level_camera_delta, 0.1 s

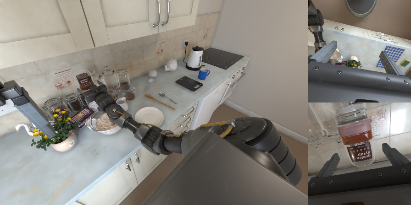R -391 417 607, -70 0 71, -71 0 -70, 110. L -215 162 74, 0 100 0, -74 0 -68, 110. Camera 655, 0 67 74, 100 0 0

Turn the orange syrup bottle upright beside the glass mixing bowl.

R496501502500502500500 L501500500
